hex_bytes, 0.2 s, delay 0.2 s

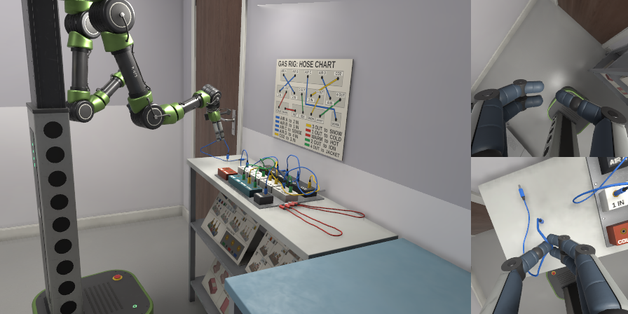R -66 345 1762, 26 96 6, 22 1 -98, 0, tips 0 -5 146, 12 5 147, -12 6 147. L -513 276 1958, -9 94 33, 87 24 -43, 16, tips 0 17 130, 12 -16 131, -12 -16 130. Base. Camera 1334, 1 24 97, 100 -3 0

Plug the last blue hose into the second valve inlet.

73C8B48F08017C8809FF8800800800800800800800800800800800800800800800DF3800800800800800800800800800800800800
